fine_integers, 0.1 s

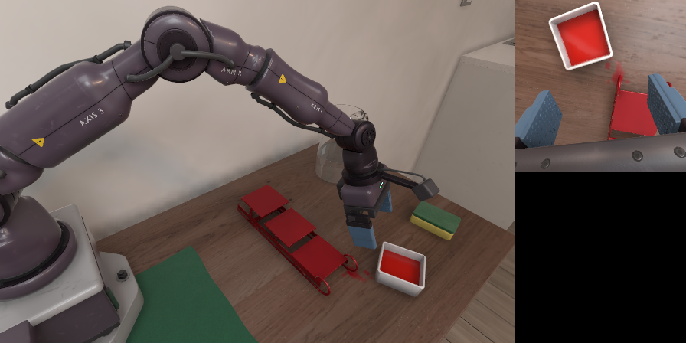R 517 -244 921, 15 -35 -92, -95 -33 -3, 94. Camera 122 -410 1320, 47 64 -61, 80 -59 0
51663,-24442,92053,23546,-16899,4920,9400

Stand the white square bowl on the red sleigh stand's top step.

54453,-27978,89530,23865,-15848,5482,9400
